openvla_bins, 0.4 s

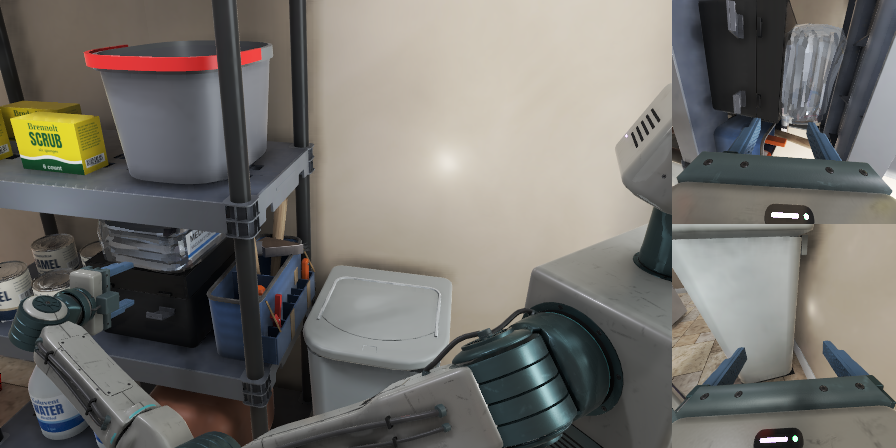R 490 384 1222, -86 6 51, 45 -41 80, 110. L -413 120 969, 24 -17 96, 6 -98 -19, 66. Camera 1297, 0 -91 -42

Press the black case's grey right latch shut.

128 143 135 128 128 128 255 128 143 135 128 128 128 153
